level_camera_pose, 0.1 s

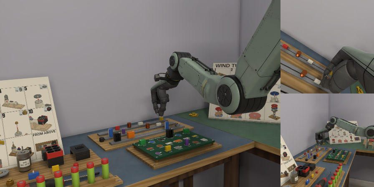R 73 271 1069, -4 100 6, -43 -8 90, 3, tips 19 39 148, 22 70 150, 8 53 82, -13 49 74. Base. Camera 1104, -1 18 98, 100 4 0
R518568517496600506457492590003t500500500i500500500m500500500r500500500 B500500500

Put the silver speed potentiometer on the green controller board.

R525567507496600506457493590000t501511497i502489497m500500496r500501497
